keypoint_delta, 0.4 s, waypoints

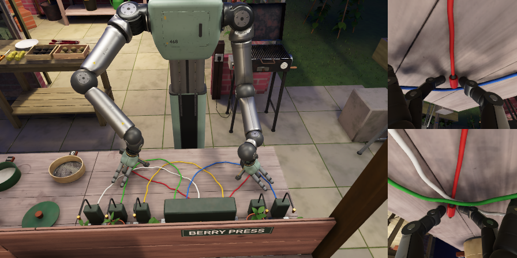R -338 1017 789, -33 94 11, -30 1 -95, 23, tips 0 -21 145, 23 103 129, 0 19 147, -23 101 131. L 277 1017 755, 26 94 24, -66 0 75, 24, tips 0 22 145, 23 -103 129, 0 -20 146, -23 -102 129. Base. Camera 1037, 0 69 73, 100 1 0

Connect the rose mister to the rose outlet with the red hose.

R502502499494500477508499520t500507500i500500500m500491500r500503497 L501501500507501491492501508t500493500i500501500m500506500r500501500 B500500500
